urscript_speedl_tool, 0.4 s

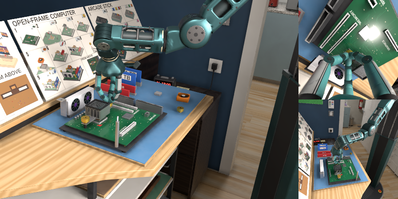R -103 477 1041, -1 100 0, -19 0 -98, 0, tips 0 -6 152, 6 3 152, -7 4 152. Base. Camera 563, 3 41 91, 100 -7 0

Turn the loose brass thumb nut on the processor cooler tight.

speedl(in_tool([0.000, -0.001, -0.027, 0.00, 0.00, 1.26]), a=5)
rq_move(255)
set_thumb([0.000, 0.002, -0.001])
set_index([-0.003, -0.001, -0.001])
set_middle([0.004, -0.001, -0.001])
set_base([0.000, 0.000, 0.000])
